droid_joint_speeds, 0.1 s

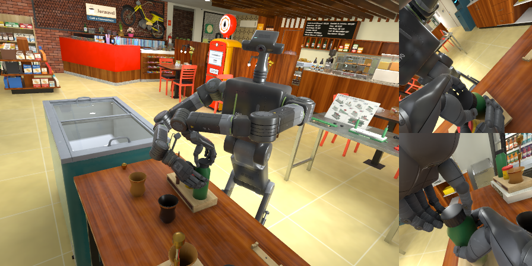R joints 40 40 -57 92 118 -62 -11, 346 -44 142, -69 51 -51, 59 81 1, 59, tips 18 11 124, 20 84 125, 3 86 125, -12 84 122, -28 81 109. L joints 89 -6 -97 70 117 -112 -135, 350 -42 211, -2 2 -100, 83 -56 -3, 41, tips 22 -19 124, 20 -75 125, 3 -75 125, -13 -69 121, -28 -71 109. Torso joints 368. Base. Camera 1091 396 703, -78 -50 -38, -57 81 10

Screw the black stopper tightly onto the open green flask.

[0.00, 0.00, 0.00, 0.00, 0.00, 0.00, 0.00, 0.38, 0.005, -0.049, 0.005, 0.002, 0.027, -0.001, -0.005, 0.021, 0.000, 0.000, 0.016, 0.000, 0.000, 0.016, 0.000, 0.00, 0.00, 0.00, 0.00, 0.00, 0.00, 0.00, 0.56, 0.017, 0.034, 0.001, -0.002, -0.026, 0.000, -0.001, -0.016, 0.000, 0.000, -0.016, 0.000, -0.001, -0.016, 0.000, 0.000, 0.000, 0.000, 0.00]
